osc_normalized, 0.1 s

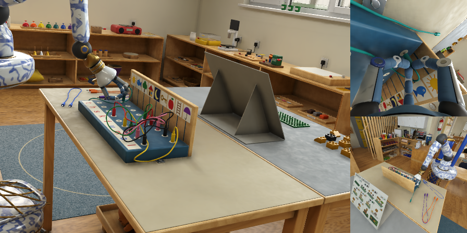R 416 -367 806, 60 -35 -72, 72 -16 68, 7, tips 0 -6 130, 9 11 129, -12 7 131. Base. Camera -654 -1544 1244, 73 61 -30, 66 -74 12

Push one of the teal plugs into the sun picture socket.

[0.000, 0.000, 0.000, 0.000, 0.000, 0.000, 1.00, 0.000, 0.000, 0.000, 0.000, 0.000, 0.000, 0.000, 0.000, 0.000, 0.000, 0.000, 0.000]
